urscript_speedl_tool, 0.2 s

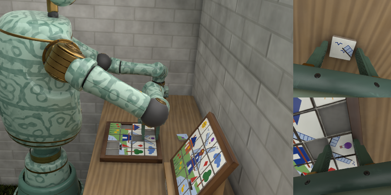R 51 691 1151, 0 100 0, 100 0 3, 48. L 90 706 1470, 0 100 -1, -100 0 -2, 60. Base. Camera 1504, 2 40 91, 100 -5 0

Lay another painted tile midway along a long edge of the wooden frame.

speedl(in_tool([-0.001, -0.001, 0.004, 0.01, 0.02, 0.00]), a=5) # right
rq_move(116) # right
speedl(in_tool([0.000, 0.000, 0.000, 0.00, 0.00, 0.00]), a=5) # left
rq_move(158) # left
set_base([0.000, 0.000, 0.00])
